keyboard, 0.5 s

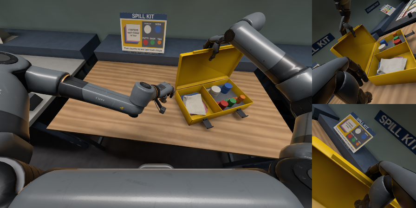R 311 341 592, -3 100 9, -28 -10 96, 43, tips 17 17 124, 26 77 125, 6 77 125, -15 77 121. L 62 445 350, 17 96 21, -64 27 -72, 23, tips 17 -27 123, 25 -67 124, 6 -67 124, -13 -40 67. Base. Head 0 55. Camera 656, 0 82 57, 100 0 0

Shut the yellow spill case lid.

R> d10 r1 s33 i4 j1
